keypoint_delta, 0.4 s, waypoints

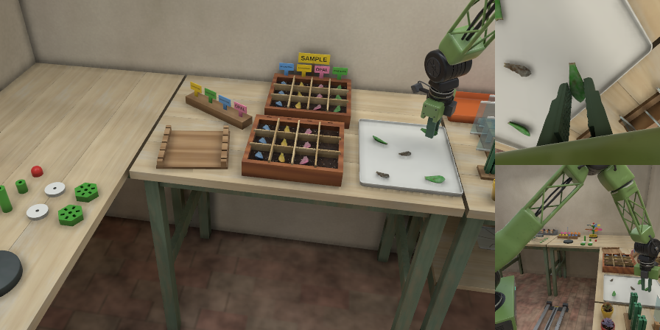R 549 780 1197, 8 99 9, 65 -12 75, 19. Base. Camera 831, 0 60 80, 100 -1 0

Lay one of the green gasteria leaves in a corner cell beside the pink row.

R369477510497499502510502471 B500500500
